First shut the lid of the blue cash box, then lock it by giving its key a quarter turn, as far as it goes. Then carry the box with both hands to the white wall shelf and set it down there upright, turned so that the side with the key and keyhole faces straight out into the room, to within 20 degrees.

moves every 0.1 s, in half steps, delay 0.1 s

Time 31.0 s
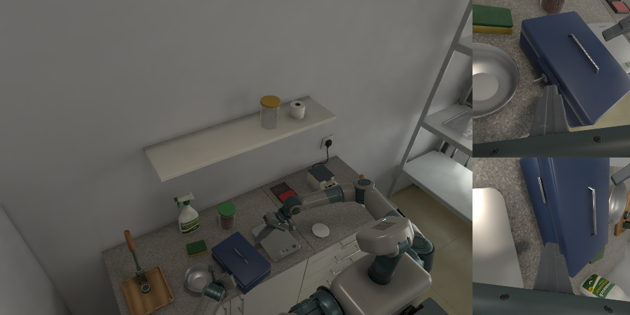C541 R526855503438575480425435488000e652794529 L491855456519571568590460516000e459790329

R514484400461562492500e493552484 L489476611508564507500
R512496383457566490500 L488490624510570508500
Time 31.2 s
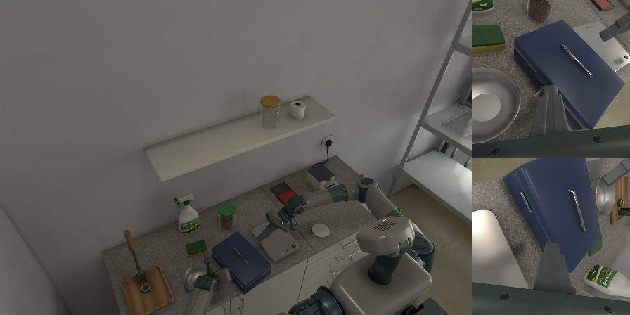C541 R528850498436575482423436507000e653794529 L489849461528570565593462501000e458792334

R513496374455570491500 L489492631510572508500
R516498369453574490500 L488494633510574510500
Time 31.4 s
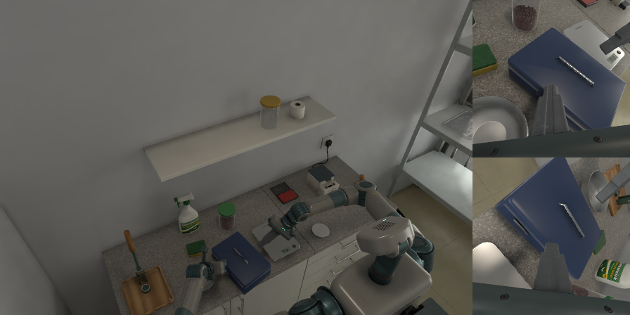C541 R528849489435575486425441528000e652799527 L487849472539570560592464483000e457801346

R517498367452576492500 L489494634510574510500
R516498374457572492500 L487494626510570510500
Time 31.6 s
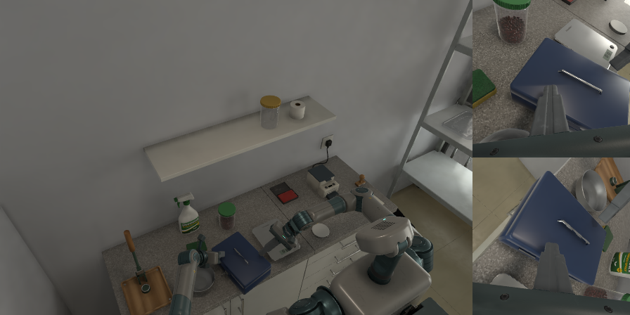C541 R529849478435575489431448550000e648807524 L486848483550569553586466463000e458808362

R515498383458566493500 L488496617509564509500
R513506395463562493500 L487506601508558511500
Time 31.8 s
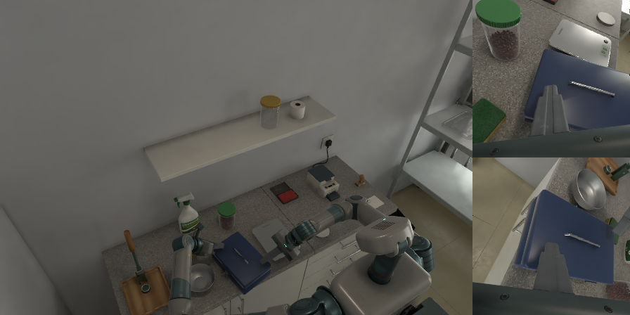C541 R531850467435576493443458570000e643816519 L484848494558568544577470444000e460810381

R510526412464558494500 L490524584506554510500
R508546433469550494500e464580429 L495546559506546510500
